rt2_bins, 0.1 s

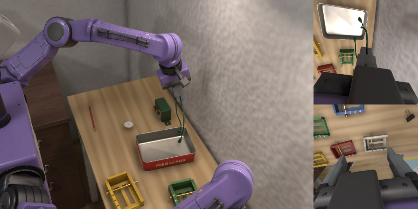R 476 -489 270, 0 0 -100, 0 -100 0, 94. L 602 -14 281, 25 -4 -97, 95 -16 26, 3. Camera 162 -819 1069, 30 68 -67, 92 -39 2

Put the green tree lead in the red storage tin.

0 128 128 128 128 128 128 0 130 134 117 128 128 128 255
